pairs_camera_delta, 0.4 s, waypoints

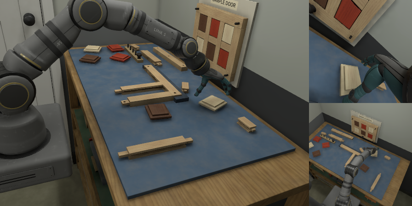R 207 -35 932, 5 82 57, 99 -10 7, 81, tips 13 -18 99, 18 93 102, 4 93 103. Base. Camera 482, 6 -87 -49

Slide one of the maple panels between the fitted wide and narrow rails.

position x=+5 y=+3 z=+2 rotation rx=+3.8 ry=+17.1 rz=+11.7 thumb thumb_x=+0 thumb_y=+5 thumb_z=+2 index index_x=+0 index_y=-8 index_z=+3 middle middle_x=+0 middle_y=-5 middle_z=+1 | base forward=+0 left=+0 turn_left=+0.0
